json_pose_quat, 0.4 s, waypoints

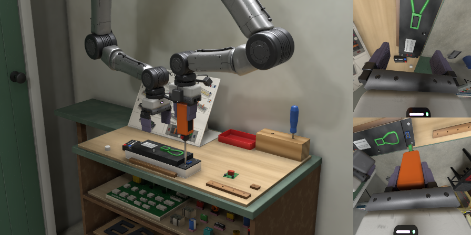R 58 -169 241, 0 0 -100, 16 -99 0, 42. L 65 -4 161, 0 0 -100, -99 -17 0, 94. Base. Camera -922 -1266 737, 62 72 -33, 76 -65 -1
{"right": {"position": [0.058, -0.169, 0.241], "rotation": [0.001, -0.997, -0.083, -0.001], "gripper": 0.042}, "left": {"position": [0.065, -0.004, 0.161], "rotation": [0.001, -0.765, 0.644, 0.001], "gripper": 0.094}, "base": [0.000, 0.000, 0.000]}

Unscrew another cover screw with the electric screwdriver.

{"right": {"position": [0.058, -0.169, 0.236], "gripper": 0.032}}
